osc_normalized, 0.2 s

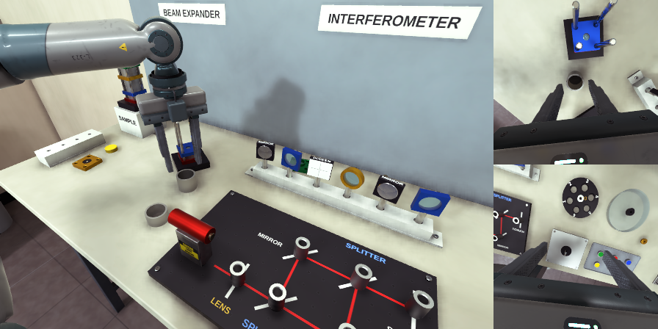R 365 -373 240, 0 0 -100, 0 -100 0, 128. L 508 356 77, 1 0 -100, 78 -63 1, 58. Base. Head 23 35. Camera 134 35 397, 76 32 -57, 39 -92 0

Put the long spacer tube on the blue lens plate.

[0.000, 0.000, 0.000, 0.000, 0.000, 0.000, -1.00, -0.005, 0.005, -0.078, 0.000, 0.000, 0.000, 0.10, 0.000, 0.000, 0.000, 0.000, 0.000]
